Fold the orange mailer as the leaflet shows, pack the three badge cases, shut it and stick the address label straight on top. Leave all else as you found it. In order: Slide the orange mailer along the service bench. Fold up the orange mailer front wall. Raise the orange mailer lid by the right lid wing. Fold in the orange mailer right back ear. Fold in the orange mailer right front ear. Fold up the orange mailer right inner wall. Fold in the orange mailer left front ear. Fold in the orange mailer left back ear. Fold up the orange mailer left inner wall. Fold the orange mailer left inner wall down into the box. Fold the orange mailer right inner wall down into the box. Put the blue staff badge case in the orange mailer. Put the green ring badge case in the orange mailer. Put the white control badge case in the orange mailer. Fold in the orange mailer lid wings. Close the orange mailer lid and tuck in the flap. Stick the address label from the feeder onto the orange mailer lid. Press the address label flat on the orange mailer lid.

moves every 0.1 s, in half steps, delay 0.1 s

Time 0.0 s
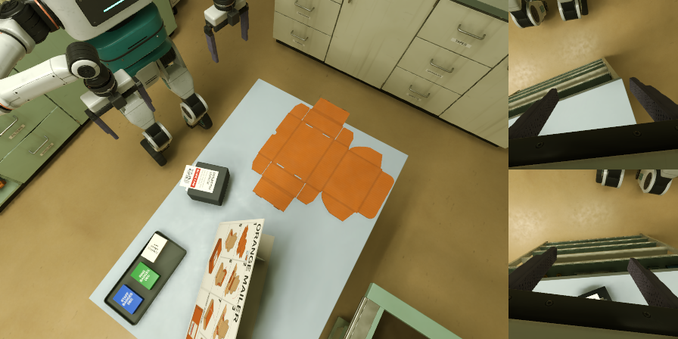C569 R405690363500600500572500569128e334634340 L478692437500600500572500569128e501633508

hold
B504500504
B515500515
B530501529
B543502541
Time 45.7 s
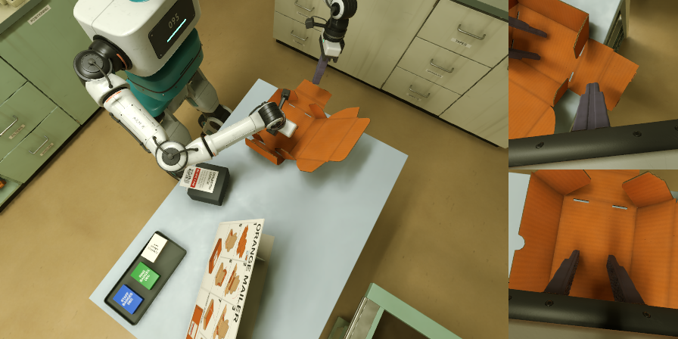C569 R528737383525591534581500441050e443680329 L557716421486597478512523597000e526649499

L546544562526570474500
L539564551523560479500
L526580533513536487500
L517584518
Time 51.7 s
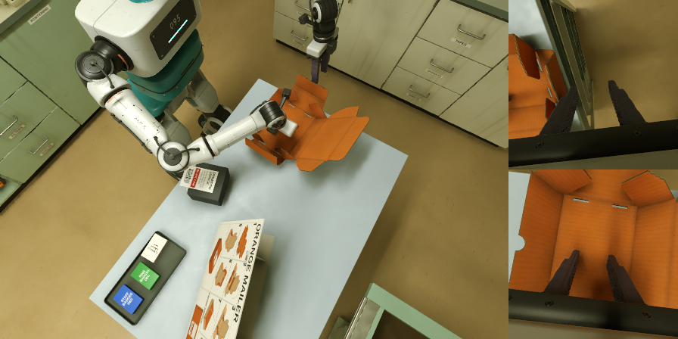C569 R528736382523592533581501441050e444679329 L561718428512599491560500580055e524645503

R462406448482500510540
R455424436481500511540
R447462426485500509537
R444498424491500506500
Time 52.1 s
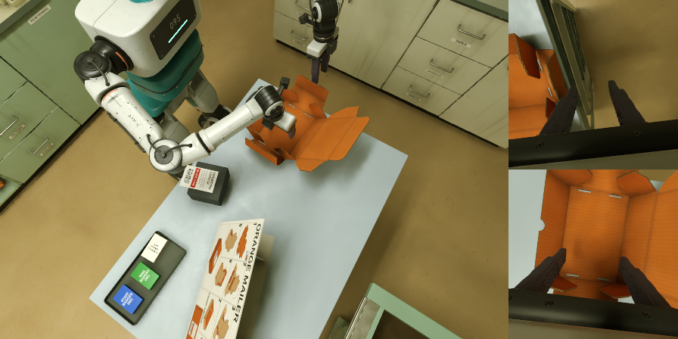C569 R520718372517596521580499441107e443667323 L561718428512599490560500580055e524644503

R463522450
R487528483499500502500
R498526499
R502520501499500502485
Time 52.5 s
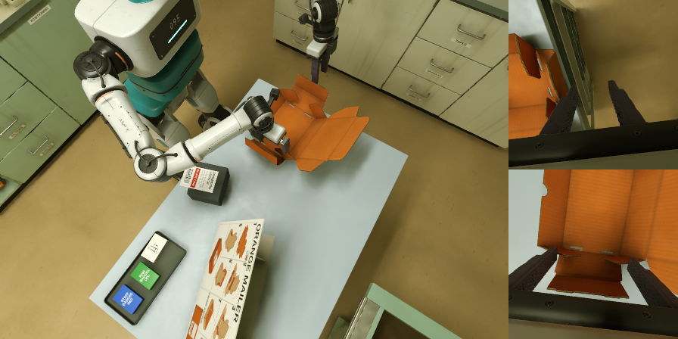C569 R512720361515597518580498440127e435668318 L561718428512599490560500580055e524644503

R501524503
R501528506499500502463
R500528507
R501528506499500502476
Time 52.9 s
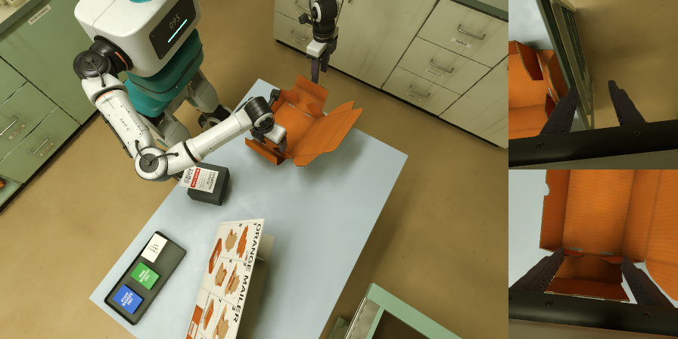C569 R513721362515597518580498440091e436668318 L561718428512599490560500580055e524644503

R502532508
R500528507499500502480
R498534506
R500530504499500502488
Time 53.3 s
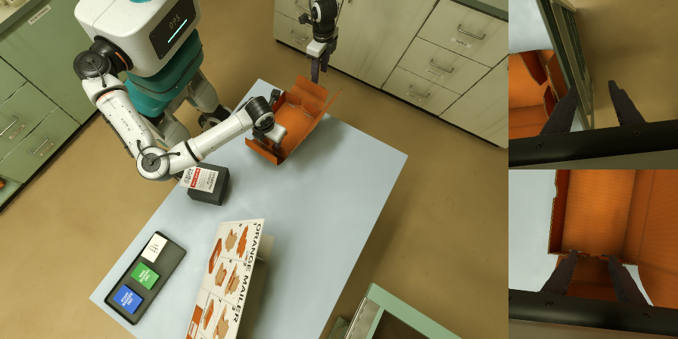C569 R513723363515597517580498441047e436669319 L561718428512599490560500580055e524644503

R498536503
R499532502
R499534502
R499538502
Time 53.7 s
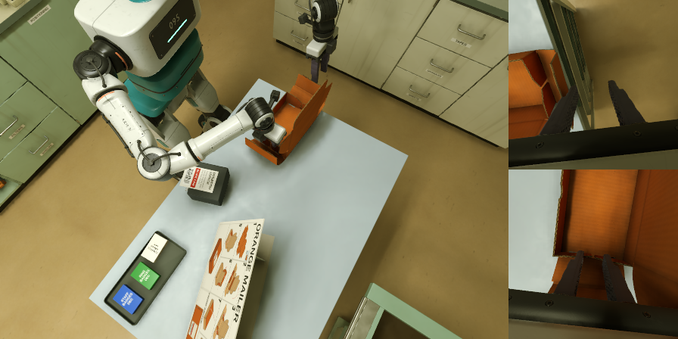C569 R513725363515597517580498441034e436670319 L561718428513599490560500580055e524644503

hold
hold
L488498478
L473494457
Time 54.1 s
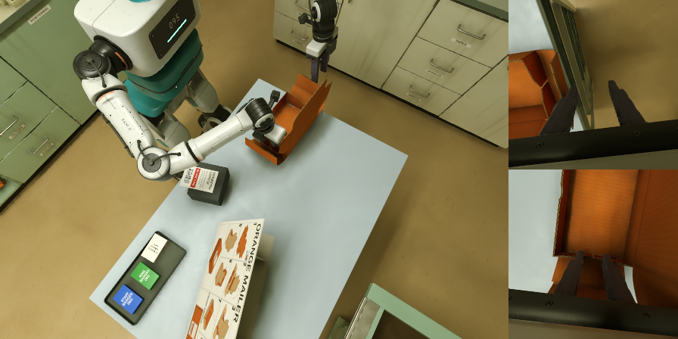C569 R513725363515597518581498441034e436670319 L560718428513599490559500580055e524644503

L466490442
L464490441
L460500439
L460514439e503494450
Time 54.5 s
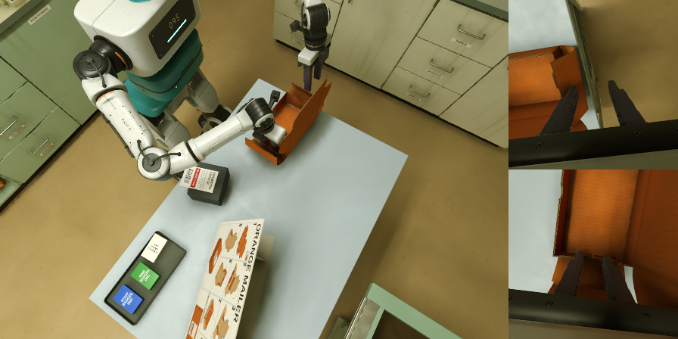C569 R513725363515597518581498441034e436670319 L552715416513599491560500580054e525643496

L465528447
L473534457502500501494
L483538470
L490540482499500502484
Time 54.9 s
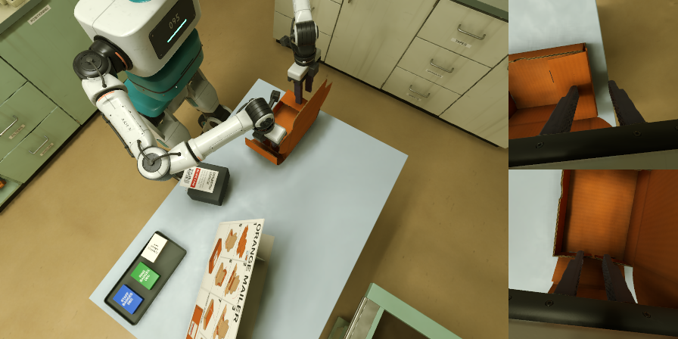C569 R513725363515597518581498441034e436670319 L544720405513599491560500580054e526643486

L496542491
L501542498500500500482
R498538499 L505542503
L509538508502500501490
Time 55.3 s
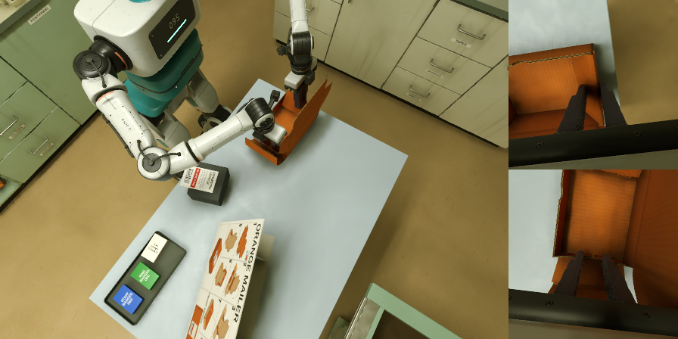C569 R513725364516597518581498441034e436670319 L543727403513599490559501580025e526647483

R497538498498502503500 L511530509
R497532498 L510530511503500499491
R497502498 L510530511503500499491
R502470504499500502530 L510528511504500500492
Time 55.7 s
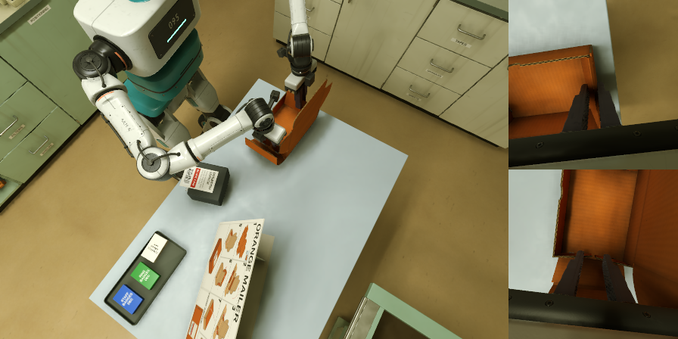C569 R513724364516597518580498440034e436670319 L543729404513599489559501581015e526648484

R531458537509500494500 L510526511504500500493
R557466567520500487500 L509524508503500499494
R568496583530500479500 L507524507502500501495
R567522585538500474500 L507524507502500501495
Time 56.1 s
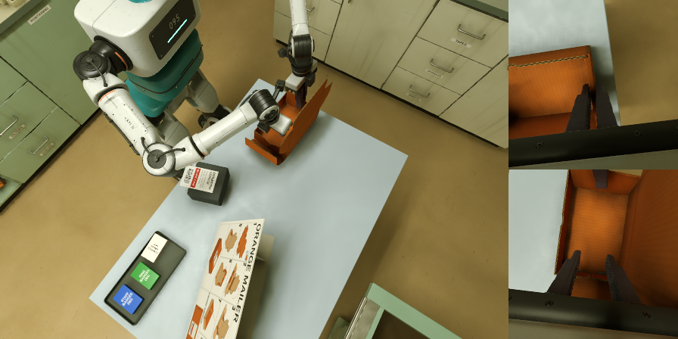C569 R522718376524592530580499440064e440671322 L544730404512599490559501580009e526649484

R564540581542500472500 L507522507503500499495
R563550580543500470500
R562558577541500469500
R556562572539500473500
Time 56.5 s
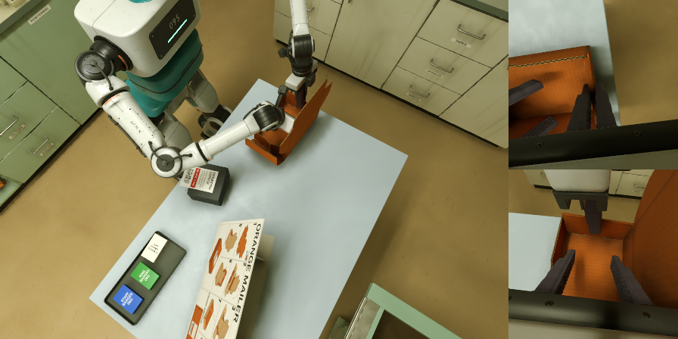C569 R534726391539575553580501441064e439683326 L544730405512599490560501580008e526649484

R542550553525500483500 L506522506
R530534535
R519520522
R511518512
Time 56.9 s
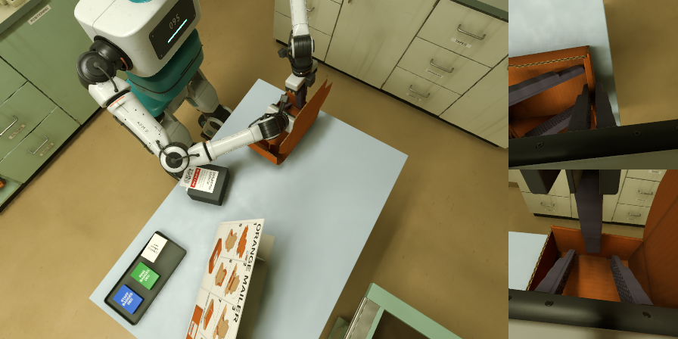C569 R542734402546562564581501441064e439694335 L544730405512599491560500580008e526648484

R506528506
R505538508501500498500 L504522505500500500510
R502542508 L505522503500500500506
hold
